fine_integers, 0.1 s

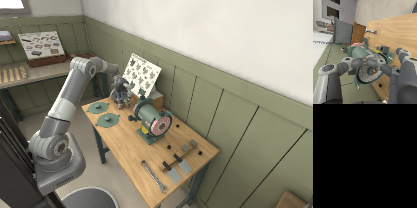R 559 172 257, -6 -90 -42, -19 43 -89, 11, tips 0 -19 158, 30 95 176, 0 15 160, -30 96 176. Base. Camera 125 -645 882, 52 62 -58, 79 -61 5
55878,17234,25733,1893,-25244,15953,1123,0,-1914,15821,3034,9515,17610,0,1539,16005,-3034,9561,17620,0,0,0

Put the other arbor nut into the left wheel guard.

59524,18089,21833,2393,-24853,18142,0,0,-1289,15494,3034,9512,17614,0,603,15550,-3034,9557,17625,2,0,1
